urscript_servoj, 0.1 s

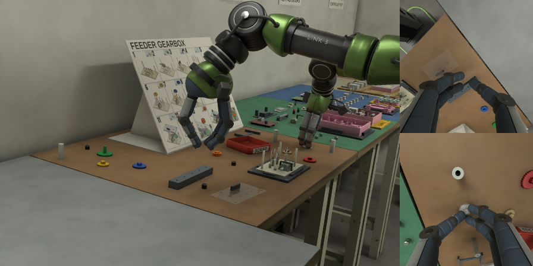R joints -1 -17 99 -34 -76 -82, 376 -258 20, 13 12 -98, -6 99 11, 1, tips 0 -10 146, 12 11 147, -12 5 147. L joints 2 -16 115 -28 -69 -134, 405 283 118, 0 0 -100, 71 71 0, 8, tips 0 13 146, 12 -12 146, -12 -12 147. Torso joints 739. Base. Camera -87 1169 391, 48 -84 -25, -86 -51 9
servoj([-0.0221, -0.2928, 1.7297, -0.6004, -1.3344, -1.4369]) # right
rq_move(252) # right
set_thumb([0.000, -0.010, 0.146]) # right
set_index([0.012, 0.011, 0.147]) # right
set_middle([-0.012, 0.005, 0.147]) # right
servoj([0.0427, -0.2872, 1.9998, -0.4865, -1.1990, -2.3432]) # left
rq_move(239) # left
set_thumb([0.000, 0.013, 0.146]) # left
set_index([0.012, -0.012, 0.146]) # left
set_middle([-0.012, -0.012, 0.147]) # left
set_torso([0.739])
set_base([0.000, 0.000, 0.0000])

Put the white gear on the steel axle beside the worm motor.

servoj([-0.0223, -0.2942, 1.7304, -0.5999, -1.3347, -1.4371]) # right
rq_move(254) # right
set_thumb([0.000, -0.006, 0.143]) # right
set_index([0.012, 0.005, 0.145]) # right
set_middle([-0.012, 0.004, 0.145]) # right
servoj([0.0424, -0.2868, 2.0002, -0.4865, -1.1998, -2.3435]) # left
set_thumb([0.000, 0.014, 0.146]) # left
